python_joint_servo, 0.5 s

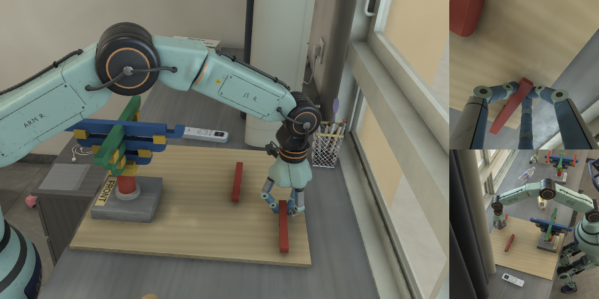R joints 4 43 65 1 61 16, 609 -46 840, 1 0 -100, 93 -36 1, 11, tips 0 -19 145, 5 9 141, -5 9 141. Torso joints 186. Base. Camera 253 -696 1466, 25 80 -54, 96 -28 3
arm.servo_j([0.075, 0.750, 1.130, 0.018, 1.067, 0.282])
arm.gripper.move(0.011)
arm.move_thumb(0.000, -0.019, 0.145)
arm.move_index(0.005, 0.009, 0.141)
arm.move_middle(-0.005, 0.009, 0.141)
torso.move(0.186)
base.move(0.000, 0.000, 0.000)

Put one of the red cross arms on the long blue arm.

arm.servo_j([0.033, 0.555, 1.265, 0.001, 1.135, 0.332])
arm.gripper.move(0.022)
arm.move_thumb(0.000, 0.012, 0.126)
arm.move_index(-0.018, -0.011, 0.117)
arm.move_middle(0.020, -0.011, 0.117)
